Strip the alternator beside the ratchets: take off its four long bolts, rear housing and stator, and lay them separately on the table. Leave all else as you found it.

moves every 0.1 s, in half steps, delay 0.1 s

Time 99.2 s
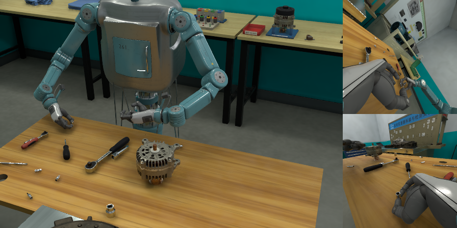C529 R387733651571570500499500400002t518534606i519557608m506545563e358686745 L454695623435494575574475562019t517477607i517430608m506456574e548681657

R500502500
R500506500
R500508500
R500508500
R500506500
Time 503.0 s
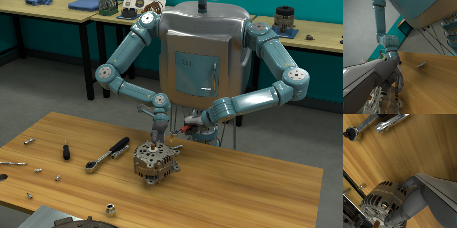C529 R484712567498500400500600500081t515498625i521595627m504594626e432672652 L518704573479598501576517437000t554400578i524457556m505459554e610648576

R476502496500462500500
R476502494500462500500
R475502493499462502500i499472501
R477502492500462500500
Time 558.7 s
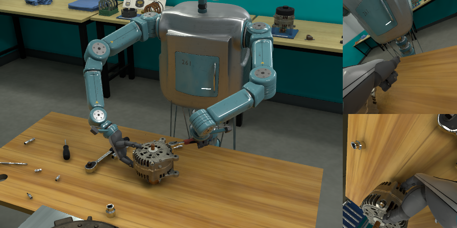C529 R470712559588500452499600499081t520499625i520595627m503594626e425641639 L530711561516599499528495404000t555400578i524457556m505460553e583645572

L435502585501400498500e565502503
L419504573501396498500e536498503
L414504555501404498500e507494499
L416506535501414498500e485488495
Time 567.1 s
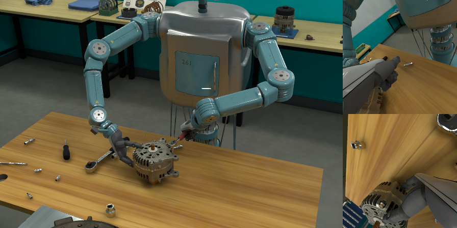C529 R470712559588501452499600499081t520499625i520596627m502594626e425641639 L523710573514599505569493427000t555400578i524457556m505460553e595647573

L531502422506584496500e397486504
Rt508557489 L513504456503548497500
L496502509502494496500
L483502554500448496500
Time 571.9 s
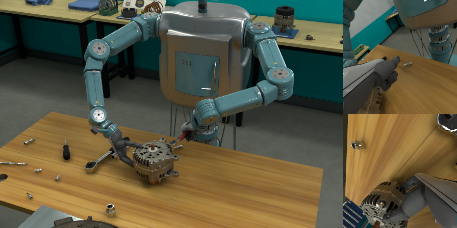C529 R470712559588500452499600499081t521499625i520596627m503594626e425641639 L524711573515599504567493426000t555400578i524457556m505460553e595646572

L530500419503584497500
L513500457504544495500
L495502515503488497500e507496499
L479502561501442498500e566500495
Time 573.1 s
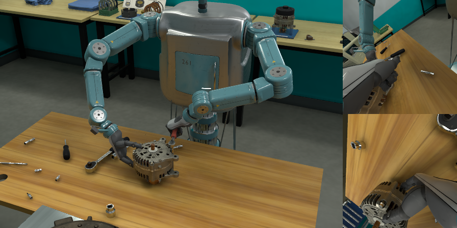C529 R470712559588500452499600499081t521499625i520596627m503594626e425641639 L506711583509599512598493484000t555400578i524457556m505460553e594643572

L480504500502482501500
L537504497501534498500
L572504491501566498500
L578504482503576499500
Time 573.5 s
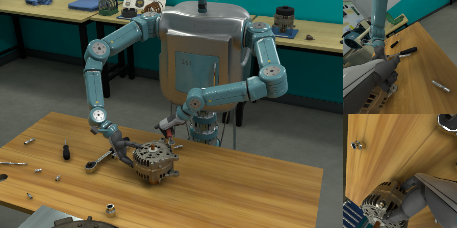C529 R470712559588501452499600499081t521499625i520596627m503594626e425641639 L501711584507599513600493499000t555400578i524457556m505460553e591642572

L582502469505584498500e529530509
L587504453505594498500e506528507
L583504437505600498500e475514502
L571504420505604498500e442500498
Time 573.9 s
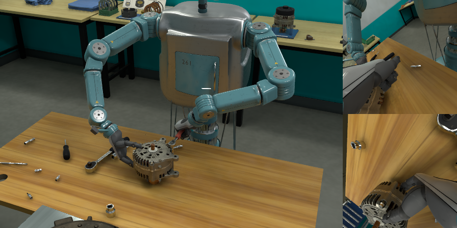C529 R470712559588500452499600499081t521499625i520596627m503594626e425641639 L518710578513599507582493444000t555400578i524457556m505460553e597646573

L555502413506600496500e413494498
L537502418506588496500e400492503
L517502442504560495500
L502504496502506496500
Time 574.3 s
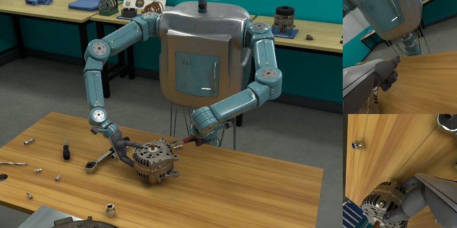C529 R470712559588500452499600499081t521499625i520596627m503594626e425641639 L530710561515599499528494404000t555400578i524457556m505460553e583645572

L486502546502456496500
L467502577502422496500e581510499
L446506585499404497500e578506502
L428504582501396498500e557504504
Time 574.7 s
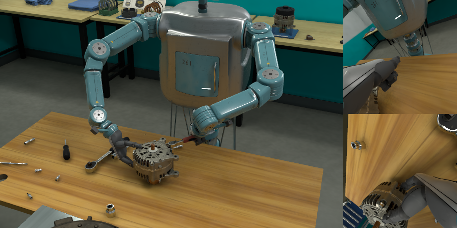C529 R470712559588501452499600499081t521499625i520596627m503594626e425641639 L528710567516599501547494412000t555400578i524457556m505460553e589646572

L417504568503398499500e528498502
L412506548503406499500
L414506529501414498500
L421508515500424500500
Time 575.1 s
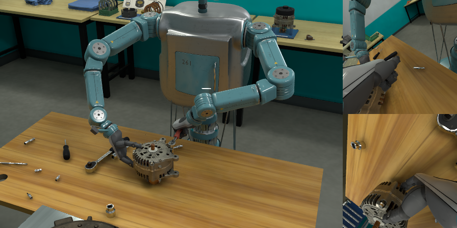C529 R470712559588500452499600499081t521499625i520596627m503594626e425641639 L511710581512599511594493466000t555400578i524457556m505460553e596645572

L429508503500432500500
L471508500501472498500
L526506501503524499500
L567506493503562499500
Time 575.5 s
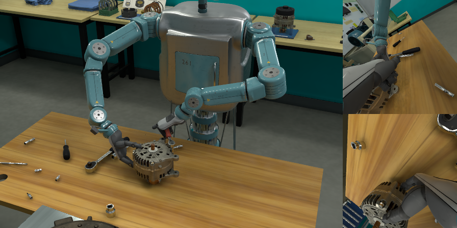C529 R470712559588500452499600499081t521499625i520596627m503594626e425641639 L498710583505599514599493509000t555400578i524457556m505460553e589644572

L580504483503576497500
L582504473503582497500e529524509
L586506455503594497500
L589504435505604498500
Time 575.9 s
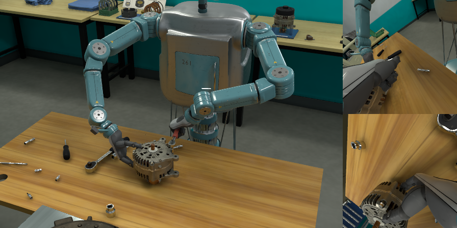C529 R470712559588500452499600499081t521499625i520596627m503594626e425641639 L513710581511599510592493462000t555400578i524457556m505460553e597645573

L577504421506606496500
L557502412506602496500
L538504416505590498500
L519504438505564498500
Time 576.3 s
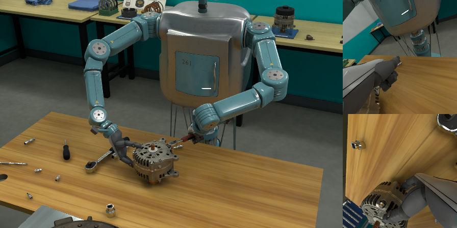C529 R470712559588500452499600499081t521499625i520596627m503594626e425641639 L529710565516599501543494410000t555400578i524457556m505460553e588647573

L502504490502512496500e479494502
L487502543500460496500e548500495
L468502576500424496500e582508498
L448502586502406496500e578512502
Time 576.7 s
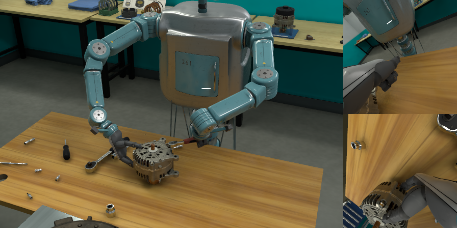C529 R470712559588501452499600499081t521499625i520596627m503594626e425641639 L530710562516599499532494405000t555400578i524457556m505460553e585646572

L427504584501396498500e559508505
L416506570501396498500e530500502
L414506549501406498500e500494500
L416506530501416498500e477492496
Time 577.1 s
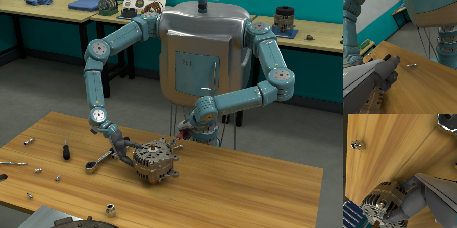C529 R470712559588500452499600499081t521499625i520596627m503594626e425641639 L516710579513599508586493450000t555400578i524457556m505460553e597647573

L418508516501422498500e462496496
L426508504501430498500e454502499
L467506500503468499500e478500501
L522506499503520499500e513496499
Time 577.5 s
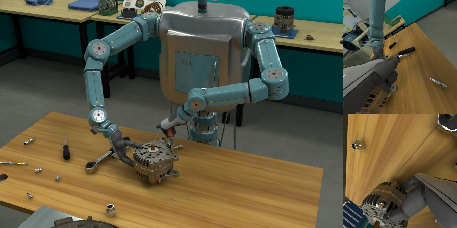C529 R470712559588500452499600499081t521499625i520596627m503594626e425641639 L499710583506599514600493505000t555400578i524457556m505460553e590645572

L563506496501558498500e538496499
Rt507558489 L579504485503576497500e539502502
L586504471503586497500e527508503
L588504456505594498500e507510503
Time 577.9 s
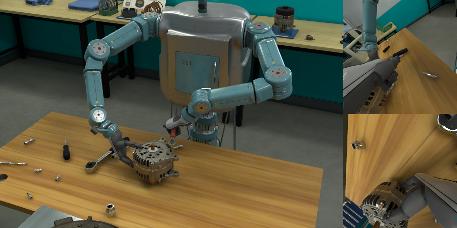C529 R470712559588500452499600499081t521499625i520596627m503594626e425641639 L508710582510599511597493476000t555400578i524457556m505460553e595645572

L584504439505600498500e479508502
L575502422505604498500e446500498
L559500413506602496500e416494497
L538502416506590496500e398486502
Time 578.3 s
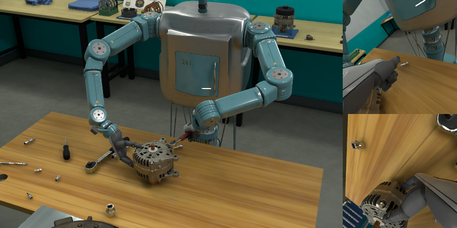C529 R470712559588500452499600499081t520499625i520597627m503594626e425641639 L525710570515599503560494420000t555400578i524457556m505460553e593646572

L521500428506574496500e399486510
L508500458503544497500e431492508
Le469498506
hold
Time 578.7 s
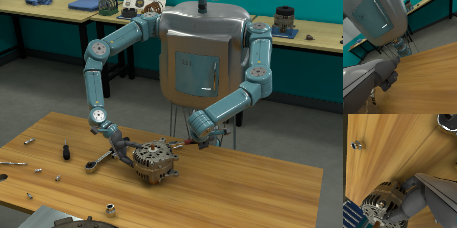C529 R470712559588500452499600499081t520499625i520596627m503594626e425641639 L531711556515599497513495401000t555400578i524457556m505460553e577644573

L500500500502502496500
hold
Rm499481498
L495502515503486499500
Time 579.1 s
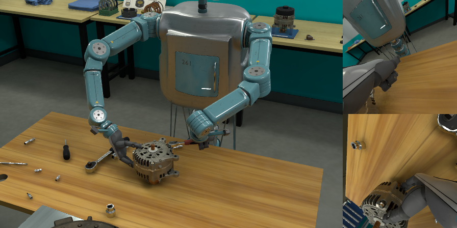C529 R470712559588500452499600499081t521499625i520596627m503594626e425641639 L531710556516599496512495401000t555400578i524457556m505460553e576644573

L489500543501460498500
L478500569501434498500
L460502583501414498500e584506498
L440502585501402498500e570500501
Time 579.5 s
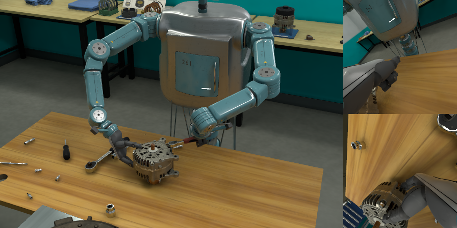C529 R470712559588500452499600499081t520499625i520597627m502594626e425641639 L529711564516599499537493407000t555400578i524457556m505460553e586644572

L424502577503398499500e543496502
L418502560503404499500
L418502542503412499500
L419504525501420498500
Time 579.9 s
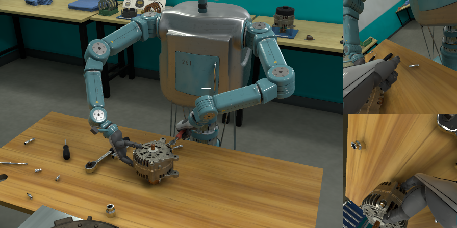C529 R470712559588500452499600499081t520499625i520597627m502594626e425641639 L515711580513599509588493454000t555400578i524456556m505460553e596643572

L422504513500426500500
L429504501500434500500
L476504500502478501500
L531504499503530499500
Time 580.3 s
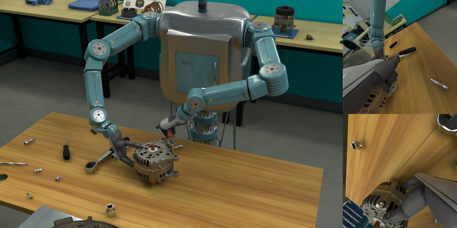C529 R470712559588500452499600498081t520499625i520596627m502594626e425641639 L498711583506599514600493507000t555400578i524456556m505460553e589641571

L567502493503562497500
L578500482503576497500
L581502471503584499500e533530508
Rm500481498 L584502454504592500500e512530508
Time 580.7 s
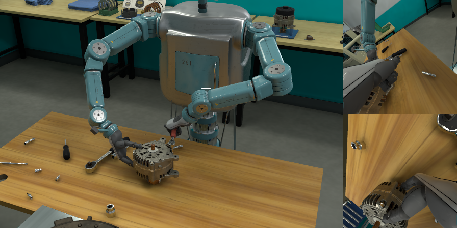C529 R470712559588500452499600499081t520499625i520597627m502594626e425641639 L509711582511599511596492474000t555400578i524457556m505460553e595641571

L583502437505600498500e479516502
L573500421506604496500e444502499
L557498412506602496500e415496499
L537502418507588499500e402494504
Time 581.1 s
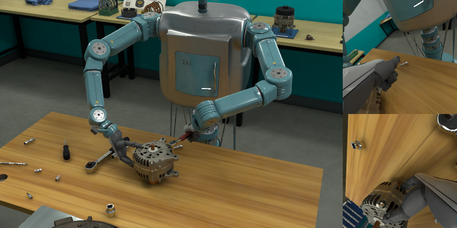C529 R470712559588500452499600499081t520499625i520597627m502594626e425641639 L526711570516599503558493419000t555400578i524457556m505460553e593645572

L519502438505564498500
L502500490502512496500
L486500542502460496500
L468500576502424496500
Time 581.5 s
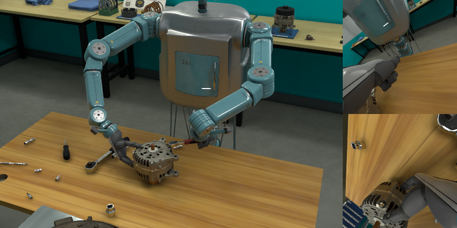C529 R470712559588500452499600499081t520499625i520596627m502594626e425641639 L531710559516599498521494402000t555400578i524457556m505460553e580644573

L448500586502406496500e579504500
L427502584501396498500e558498502
L417502568501396498500e529494500
L414502549503406499500e499490497
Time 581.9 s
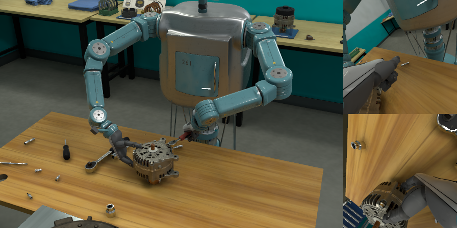C529 R470712559588500452499600499081t520499625i520597627m502594626e425641639 L521710575515599506575492434000t555400578i524457556m505460553e596645572

L416504530502416501500e476486496
L421506515500424500500
L426506504500430500500
L459504499502462501500
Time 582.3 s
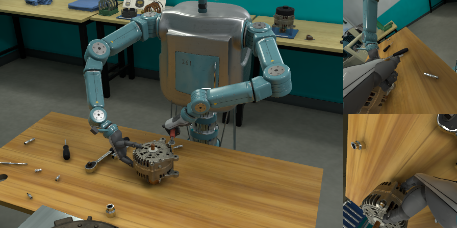C529 R470712559588500452499600499081t520499625i520597627m502594626e425641639 L503711583508599513599493492000t555400578i524457556m505460553e592642571

L513504499503514499500
L562504495503556499500
Rm501481498 L578504487503574499500
L580502474503580497500e535530509
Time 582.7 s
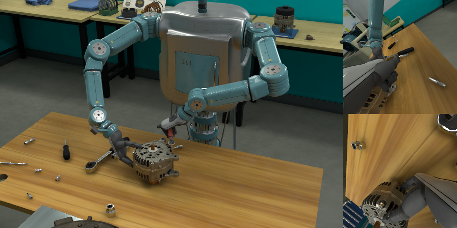C529 R470712559588500452499600499081t520499625i520597627m502594626e425641639 L503710583508599513599493491000t555400578i524457556m505460553e592641571

L583502461505588498500e516530507
L585502442505598498500e489518504
L577502425505604498500e454506499
L564502412505604498500e422496498
